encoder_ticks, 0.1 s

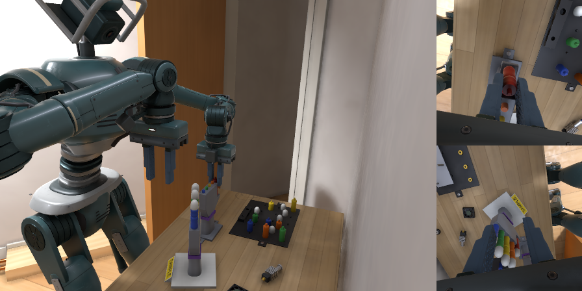R joints 94 50 -76 123 -78 103 -16, 360 -179 301, 0 0 -100, -100 -1 0, 35. L joints 62 46 -71 126 73 -99 -14, 350 154 148, 1 -1 -100, 100 1 1, 17. Torso joints 440. Base. Camera 722 -747 596, -36 88 -32, 92 38 3
3120,2616,1189,3443,1162,3225,1866,35,2751,2568,1238,3481,2876,920,1889,17,440,0,0,2048

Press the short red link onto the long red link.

3119,2617,1188,3444,1161,3224,1866,35,2754,2566,1240,3477,2884,917,1887,30,441,0,0,2048
